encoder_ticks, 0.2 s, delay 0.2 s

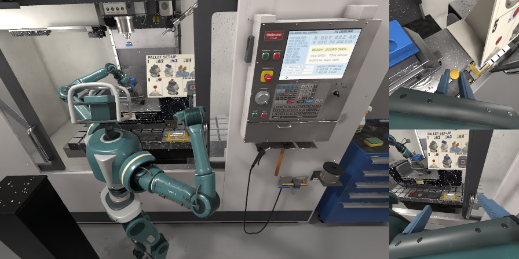R joints 104 77 -43 118 -53 72 -6, 334 -210 1453, 52 76 -39, 85 -50 17, 110. L joints 25 129 -8 97 -50 68 -1, 394 478 1369, 59 -3 -81, -3 -100 1, 21. Torso joints 491. Base. Camera -171 -826 1886, 55 63 -55, 74 -67 -3
3236,2926,1563,3389,1441,2868,1984,110,2338,3518,1955,3154,1484,2827,2034,21,491,0,0,2048

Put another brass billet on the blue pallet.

3236,2925,1562,3388,1441,2868,1985,110,2153,3528,2097,2823,1555,2978,1846,0,491,0,0,2048
